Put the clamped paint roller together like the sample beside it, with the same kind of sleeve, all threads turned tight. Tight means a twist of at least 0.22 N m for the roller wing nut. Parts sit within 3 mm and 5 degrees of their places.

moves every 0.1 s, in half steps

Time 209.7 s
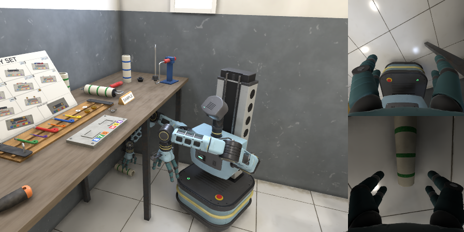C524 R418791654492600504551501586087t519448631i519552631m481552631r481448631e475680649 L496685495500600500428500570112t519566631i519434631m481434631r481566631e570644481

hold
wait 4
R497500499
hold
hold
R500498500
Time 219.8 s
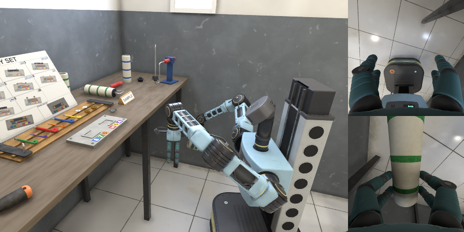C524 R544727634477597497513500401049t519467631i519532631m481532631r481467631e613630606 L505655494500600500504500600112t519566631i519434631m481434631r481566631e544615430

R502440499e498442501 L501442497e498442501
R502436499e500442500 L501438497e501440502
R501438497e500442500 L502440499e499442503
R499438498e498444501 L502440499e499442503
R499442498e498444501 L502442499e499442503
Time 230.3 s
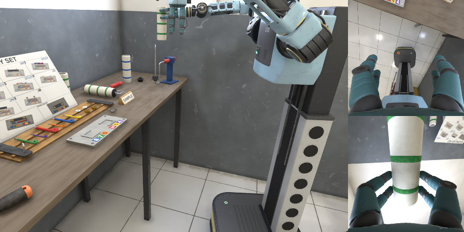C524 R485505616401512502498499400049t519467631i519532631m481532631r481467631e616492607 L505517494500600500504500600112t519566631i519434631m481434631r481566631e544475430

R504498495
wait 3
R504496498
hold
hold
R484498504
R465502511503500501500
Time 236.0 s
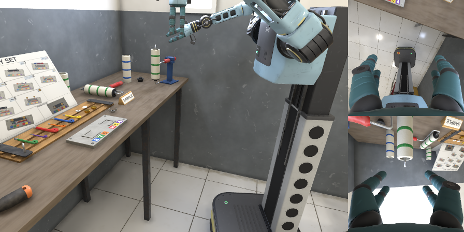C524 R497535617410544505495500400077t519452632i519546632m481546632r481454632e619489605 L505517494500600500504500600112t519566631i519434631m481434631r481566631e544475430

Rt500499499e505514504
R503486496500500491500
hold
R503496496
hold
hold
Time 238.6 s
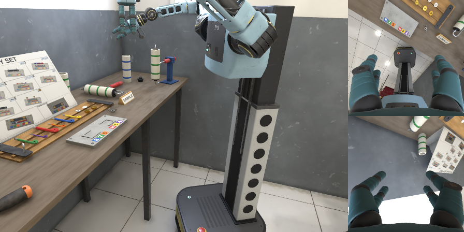C524 R422533602415549484519500402080t519452631i519548631m481547631r481452631e544491620 L459517485501600500480500598112t519566631i519434631m481434631r481566631e513476432

hold
R514502511503502487500
R522514525505502475500
R534538553507504461500
R546562577509504455500
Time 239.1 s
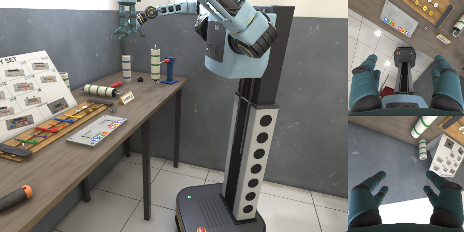C524 R424534606419558486518500402080t519452631i519548631m481547631r481452631e544492621 L459517485500600500480500598112t519566631i519434631m481434631r481566631e513475432

R555580595509504455500
R561590601508504458500
R560594604507504461500
R556598606506504463500
R554602605506506463500
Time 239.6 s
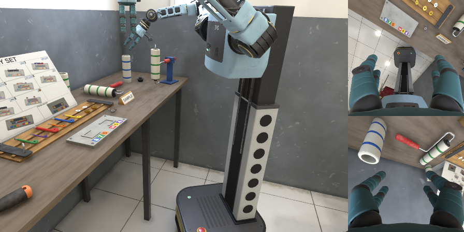C524 R435552625438578490515500401080t519452631i519548631m481547631r481452631e544495622 L459517485500600500480500598112t519566631i519434631m481434631r481566631e513475432

R551606604505506466500
R548610603507506465500
R544612599506504463500
R537618594507504461500
R526622586507504461500
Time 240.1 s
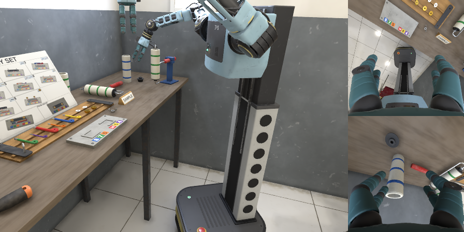C524 R443573645457590494513500401080t519452631i519548631m481547631r481452631e536501624 L459517485500600500480500598112t519566631i519434631m481434631r481566631e513475432

R513622570506504468500
R503612550504504478500
R499580530
hold
R502516504
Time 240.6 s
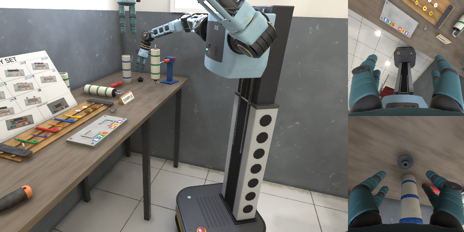C524 R444592655471596496511499401080t519452631i519548631m481547631r481452631e526515624 L459517485500600500480500598112t519566631i519434631m481434631r481566631e513475432

hold
hold
L502500499
hold
hold
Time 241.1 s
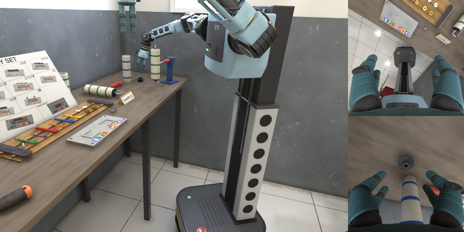C524 R444593655472596497511500401080t519452631i519548631m481547631r481452631e525515624 L459517485500600500480500598112t519566631i519434631m481434631r481566631e513475432

R499516498t500513500i500488500m500489499r500512500
R496534497
R492552497t500512500i500488500m500489500r500512500
R489558497t500506500i500489500m500489500r500511500
R491556496t500504500i500495500m500494500r500506500
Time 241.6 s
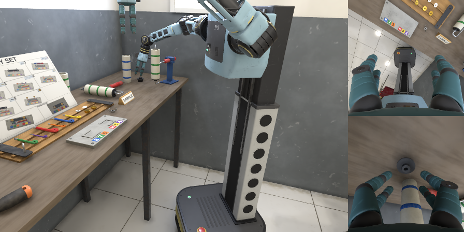C524 R443598655471596497511500401056t519465631i519537631m481537631r481463631e523520623 L459517485500600500480500598112t519566631i519434631m481434631r481566631e513475432

R494548496t500504500i500496500r500504500
R496538497i500497500m500497500r500503500
R499528498t500506499i500491499m500492499r500508499
Rt500502500i500497500m500497500r500503500
R502508499t500505500i500493499m500493499r500508499
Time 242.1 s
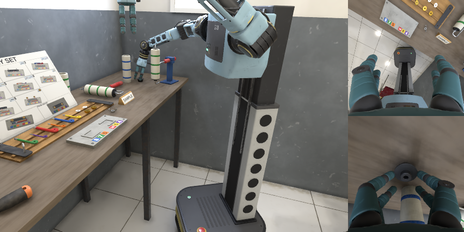C524 R442607655471596497511500401043t519470631i519529631m481528631r481472631e520525622 L459517485500600500480500598112t519566631i519434631m481434631r481566631e513475432

Rt500500501i500501500m500502500r500498500
Ri500499500
Ri500499500
Ri500499500
hold
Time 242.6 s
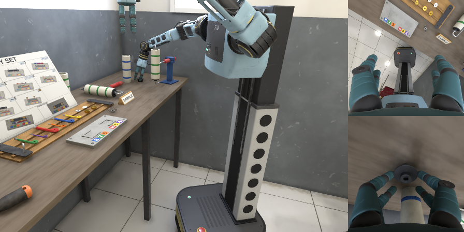C524 R442608655472596497511500401044t519469632i519530631m481529631r481471631e520526621 L459517485500600500480500598112t519566631i519434631m481434631r481566631e513476432

R503496496t500502499
R503494496
R503486496
R504468498i500498500
R504444498
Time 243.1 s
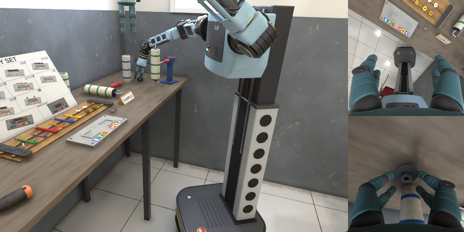C524 R442606655472596497511500401044t519470631i519531631m481530631r481471631e520524622 L459517485500600500480500598112t519566631i519434631m481434631r481566631e513475432

R504412491500492500500
R505386484500480500500
R509378473500458500500i500497500
R510386468500444500500
R511418472500450500500
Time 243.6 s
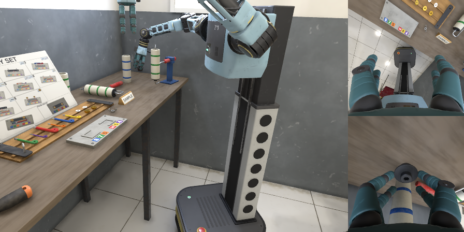C524 R442586651473596492531501405044t519470631i519530631m481530631r481471631e525515624 L459517485500600500480500598112t519566631i519434631m481434631r481566631e513475432

Ri500497499
hold
hold
Ri500497499
Rt500502500
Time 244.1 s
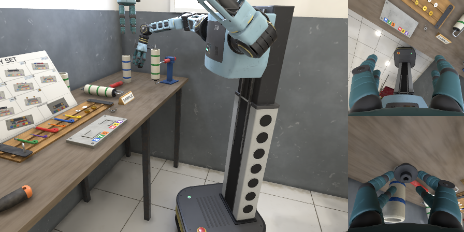C524 R443582650474596489540500408043t519470631i519530631m481530631r481471631e526513624 L459517485500600500480500598112t519566631i519434631m481434631r481566631e513475432

R504492495500496500500
R507470483500478500500i500497500
R510440468500456500500
R518408448500432500500t500502500
R525386434500416500500e514488502
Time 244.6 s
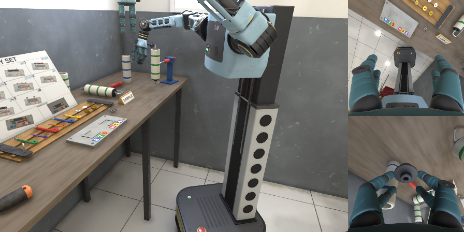C524 R444573645477596484560501420043t519470631i519530631m481530631r481471631e527511624 L459517485500600500480500598112t519566631i519434631m481434631r481566631e513475432

R532374423500404500500
R539372417500400500500i500496499
R547376416499404498500
R553382415499414498500
R566388413497434499500i500496500
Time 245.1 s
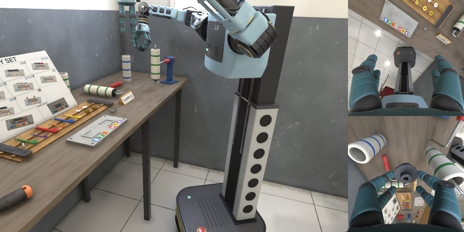C524 R451552631489596474593501464043t519470631i519530631m481530631r481471631e530508624 L459517485500600500480500598112t519566631i519434631m481434631r481566631e513476432

R578394411497452499500
R590406416497466499500
R594422421499472498500t500503500
R586442436499476498500
R573460449499480498500
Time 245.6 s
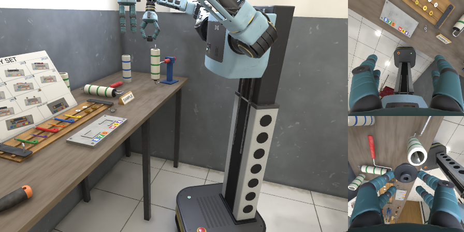C524 R466535616496596473599501489043t519470631i519530631m481530631r481471631e543500623 L459517485500600500480500598112t519566631i519434631m481434631r481566631e513476432

R549476468497486499500
Ri500496499
hold
R507498496t500503499
hold
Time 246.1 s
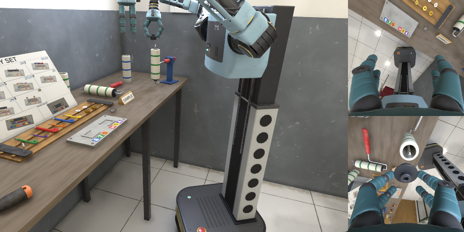C524 R472532612498596472600500495043t519470632i519530631m481530631r481471631e547498623 L459517485500600500480500598112t519566631i519434631m481434631r481566631e513476432

hold
Rt500502499
R504500500
R509504509
R514512518502500499500
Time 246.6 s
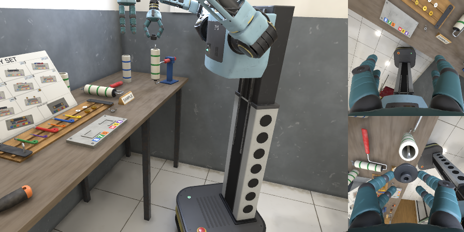C524 R472533612498596471600500495043t519470631i519530631m481530631r481471631e548498623 L459517485500600500480500598112t519566631i519434631m481434631r481566631e513476432

R515520521
R514526520501500497500
R511526512
R507522505t500502500
R504518500i500495499
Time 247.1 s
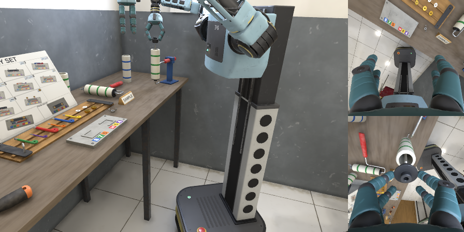C524 R474538616500596471600499495043t519470631i519530631m481530631r481471631e550498622 L459517485500600500480500598112t519566631i519434631m481434631r481566631e513476432

R504516498
R504520498t500503500
R504524498
R504534498
R502540499t500503500
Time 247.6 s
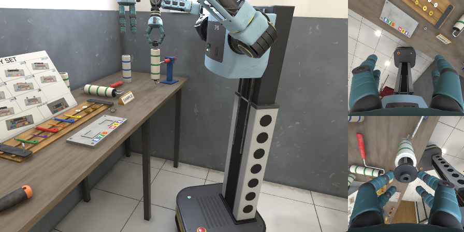C524 R474543616500596471600499495043t519470631i519529631m481530631r481471631e550498622 L459517485500600500480500598112t519566631i519434631m481434631r481566631e513476432

R502540499e504510503
R502536499
R504524498
hold
hold
